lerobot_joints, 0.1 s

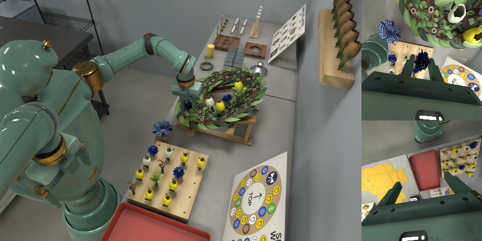R joints 132 42 -79 116 -100 137 -148, 307 -165 432, 0 0 -100, 0 100 0, 110. L joints 99 69 -79 113 134 -122 -4, 437 345 253, 10 0 -100, 100 1 10, 35. Torso joints 359. Base. Camera 662 -338 971, -24 62 -75, 94 35 -1
{"right_j1.pos": 132.4, "right_j2.pos": 42.1, "right_j3.pos": -78.9, "right_j4.pos": 116.3, "right_j5.pos": -99.6, "right_j6.pos": 136.6, "right_j7.pos": -148.0, "right_grip.pos": 100, "left_j1.pos": 98.6, "left_j2.pos": 68.7, "left_j3.pos": -78.7, "left_j4.pos": 112.6, "left_j5.pos": 134.4, "left_j6.pos": -121.7, "left_j7.pos": -3.5, "left_grip.pos": 32, "t1.pos": 359.3, "forward.pos": 0.0, "left.pos": 0.0, "turn_left.pos": 0.0}

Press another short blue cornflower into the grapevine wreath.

{"right_j1.pos": 132.5, "right_j2.pos": 42.2, "right_j3.pos": -78.9, "right_j4.pos": 116.3, "right_j5.pos": -99.6, "right_j6.pos": 136.7, "right_j7.pos": -148.0, "right_grip.pos": 100, "left_j1.pos": 95.6, "left_j2.pos": 78.1, "left_j3.pos": -75.6, "left_j4.pos": 115.6, "left_j5.pos": 129.9, "left_j6.pos": -117.4, "left_j7.pos": -12.6, "left_grip.pos": 30, "t1.pos": 359.3, "forward.pos": 0.1, "left.pos": 0.0, "turn_left.pos": 0.0}
